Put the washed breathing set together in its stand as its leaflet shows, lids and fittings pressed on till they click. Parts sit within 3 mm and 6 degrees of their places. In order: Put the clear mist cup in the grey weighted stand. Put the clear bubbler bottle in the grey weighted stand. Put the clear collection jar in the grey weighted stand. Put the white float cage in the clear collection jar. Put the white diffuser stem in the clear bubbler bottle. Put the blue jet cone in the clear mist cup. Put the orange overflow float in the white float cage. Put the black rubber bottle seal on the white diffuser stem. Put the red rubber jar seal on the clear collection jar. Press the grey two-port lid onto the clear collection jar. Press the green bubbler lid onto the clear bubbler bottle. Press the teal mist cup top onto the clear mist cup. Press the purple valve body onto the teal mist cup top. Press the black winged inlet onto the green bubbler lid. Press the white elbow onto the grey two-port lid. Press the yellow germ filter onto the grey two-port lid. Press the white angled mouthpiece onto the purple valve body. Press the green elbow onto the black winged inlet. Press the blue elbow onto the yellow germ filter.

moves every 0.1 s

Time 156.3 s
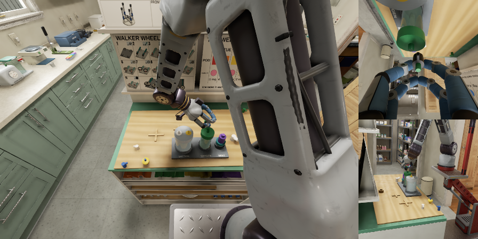C547 R534611347577564502497501600013t518486646i518515646m482506643r482494643e512492302 E500547

R505502491500501500500t500513495i500481492m500491496r500509496
Rt500508497i500488495m500498499r500502499
R500500500t500506498i500490497m500499500r500501500
Rm500499500r500501500
R500500500500500502500
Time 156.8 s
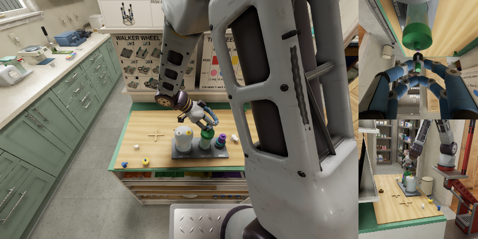C547 R535612345577564501498501600014t518485646i518516646m482507644r482493644e513491301 E500547

R502501500500500511500
R505502499499500521500
R507502499499500526500t500508497i500488495m500497498r500503498
R506503499499500527500t500510496i500486494m500495497r500505497
R505503499500499525500t500512495i500483493m500492496r500508496
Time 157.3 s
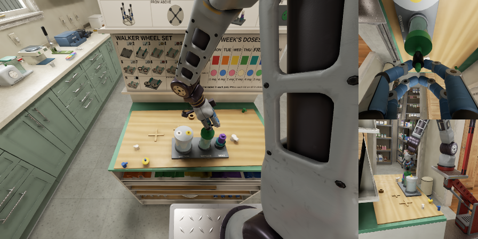C547 R537613344554584500498501600014t518485646i518515646m482507644r482493643e526482293 E500547

R504504500500499518500t500513495i500481492m500490496r500510496
R502504500500500510500t500515494i500479491m500489495r500511495
R501505500t500512495i500483493m500493497r500507497
R500505500500500501500t501506498i500490497m500499500r500501500
R500506500
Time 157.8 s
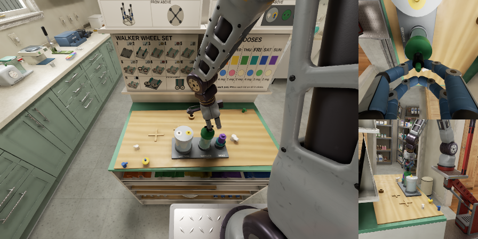C547 R538616345534594500497501600013t518486646i518515646m482506643r482494643e532480291 E500547

R500505499m500499499
R500505500t500507497i499489496
R500505500
R500505500
R500505500
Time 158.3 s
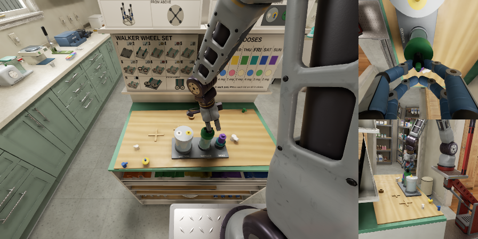C547 R538619344534594500496501600014t519486646i518516647m482507643r482493644e532482293 E500547

R500505500
R500505500
R500506500t500508497i500487495m500497499r500503498
R500507500t500509496i500485494m500494497r500505497
R500508500t500511495i500483493m500492496r500507496
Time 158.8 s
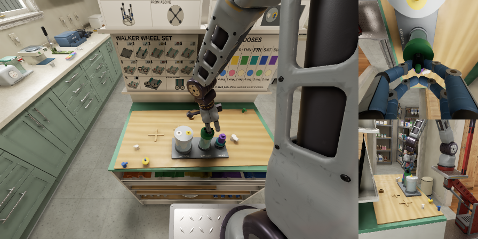C547 R538621345533594501496501600013t518486646i518515646m482507643r482494643e531482295 E500547

R500508499t500513495i500482493m500490496r500509496
Rt500514495i500480492m500488495r500511495
R500500500500500500500t500515494i500479492m500487494r500512494
R500500501
Ri500479491
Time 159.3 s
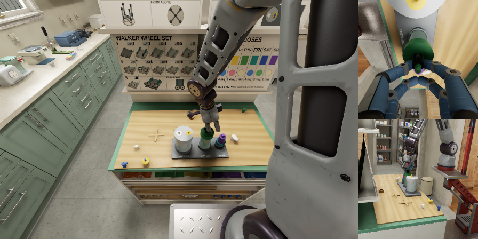C547 R538621345533595501497501600012t518487646i518514646m482505643r482494643e531482295 E500547

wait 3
Rt500510496i500486494m500492496r500508496
R500501500t500502499i500496499m500498499r500502499
Rt500499500i500501500m500501500r500499500
hold
Rt500499500m500501500r500499500
Ri500501500
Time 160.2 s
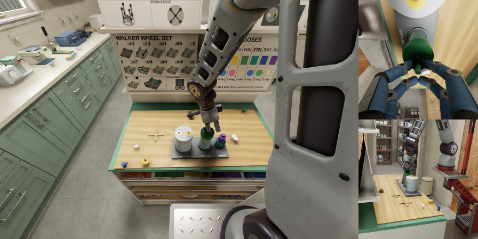C547 R538621345533594500496501600016t518484646i518516646m482507643r482492643e531483295 E500547

Rt500497500i500503500m500503500r500497500
R500498500t500492500i500509500m500511501r500489501
R500491500t500491500i500509500m500514502r500486502
R497482500t500495501i500506501m500513503r500488503
R486475500500501501500i500502501r500492502
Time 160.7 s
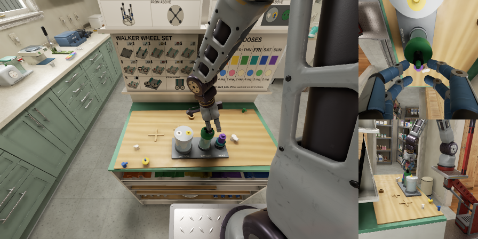C547 R537616345533594501497501600034t518476647i518525646m482521646r482479646e532481292 E500547

R472473499500501502500m500504501
R456484498500502504500i500499500m500502500
R444497498500503506500
R440507498499503506500m500501500
R440511498500503507500
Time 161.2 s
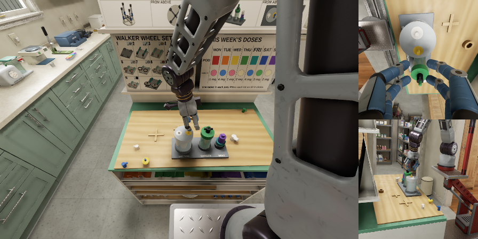C547 R510612343525597499501501600033t518476647i518525647m482524646r482476646e524480288 E500547

R440515499500503507500
R441518498500503507500
R442521498500503507500
R443522498501503507500
R443523498501503507500
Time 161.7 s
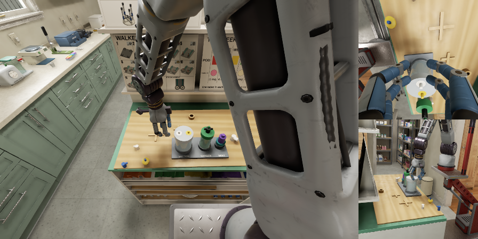C547 R478622342513599499506500600033t518476647i518525647m482524646r482476646e509488293 E500547

R443525498501503508500
R445529498501503508500
R447531498501503507500
R453534499500503506500
R461534499500502505500
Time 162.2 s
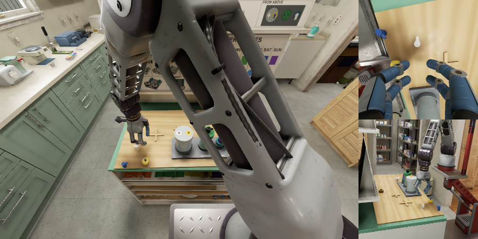C547 R450638341502600499511501599033t518476647i518525647m482524646r482476646e492500298 E500547

R475530500
R487522500
R495512501
R499504500
hold
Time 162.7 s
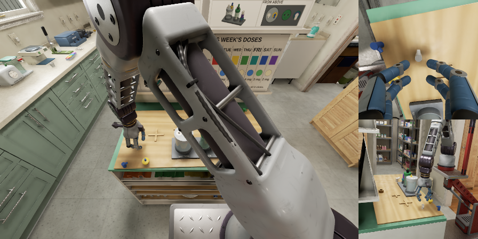C547 R444646341501600499511501599033t518476647i518525647m482524646r482476646e486508301 E500547

hold
R500505500
R499510500500501500500
R499516500
R498519500501501500500
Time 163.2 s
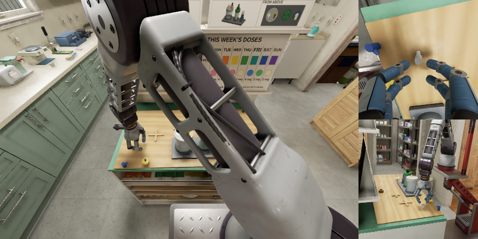C547 R444651341501600500512500599033t518476647i518525647m482524646r482476646e484511302 E500547

R499518500
R499514500
R500510500
R500508500
hold
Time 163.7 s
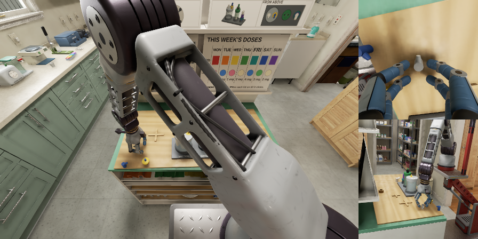C547 R444657341501600500513500599033t518476647i518525647m482524646r482476646e482515304 E500547

hold
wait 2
Rt501503499i500498500m500499500r500501500
Rt501506499i500495500m500495500r500505500
R501500501t500509500i500492500m500492500r500508500
Rt500510500i500489500m500490500r500510500
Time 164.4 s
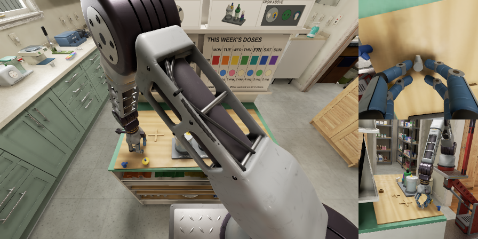C547 R444657341501600500513500599020t518483647i518519647m482519646r482481646e482516304 E500547

R500500500t500504500i500495500m500496500r500505500
Rt500504500i500495500m500495500r500505500
Rt500503499i500495498m500497499r500503499
Rt500510496i500486494m500489495r500511495
R500498500t500515493i500478490m500482491r500518491
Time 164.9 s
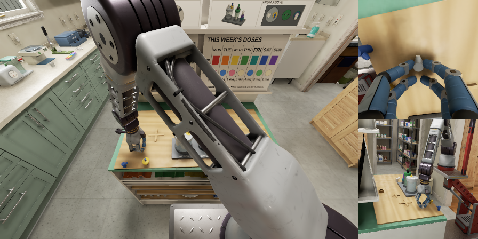C547 R444657341501600500513500599013t519486647i518515647m482511645r482489645e482515304 E500547

R501492500t500517492i500476489m500482491r500518491
R502483501500499500500
R508471501500493500500t500511495i500483493m500494498r500506498
R516464502499485500500t500507497i500489496m500499500r500501500
R521464503499477500500
